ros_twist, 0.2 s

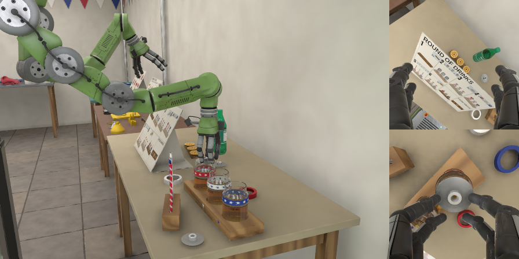R 630 -168 146, 0 0 -100, 64 77 0, 41, tips 18 -28 146, 18 30 146, -18 21 147, -18 -21 146. L 551 382 415, 51 13 -85, 63 -73 26, 126, tips 18 74 147, 18 -74 147, -18 -74 147, -18 74 147. Base. Camera 217 -1219 543, 31 92 -25, 94 -33 -1

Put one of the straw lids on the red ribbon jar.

right_twist: {linear: {x: -0.004, y: 0.001, z: 0.006}, angular: {x: 0.00, y: 0.01, z: 0.04}}
right_gripper: {position: 0.033}
right_thumb: {thumb_x: 0.000, thumb_y: 0.020, thumb_z: 0.000}
right_index: {index_x: 0.000, index_y: -0.025, index_z: 0.000}
right_middle: {middle_x: 0.000, middle_y: 0.000, middle_z: 0.000}
right_ring: {ring_x: 0.000, ring_y: 0.000, ring_z: 0.000}
left_twist: {linear: {x: 0.000, y: 0.000, z: 0.000}, angular: {x: 0.00, y: 0.00, z: 0.00}}
left_gripper: {position: 0.126}
left_thumb: {thumb_x: 0.000, thumb_y: 0.000, thumb_z: 0.000}
left_index: {index_x: 0.000, index_y: 0.000, index_z: 0.000}
left_middle: {middle_x: 0.000, middle_y: 0.000, middle_z: 0.000}
left_ring: {ring_x: 0.000, ring_y: 0.000, ring_z: 0.000}
cmd_vel: {linear: {x: 0.000, y: 0.000}, angular: {z: 0.00}}
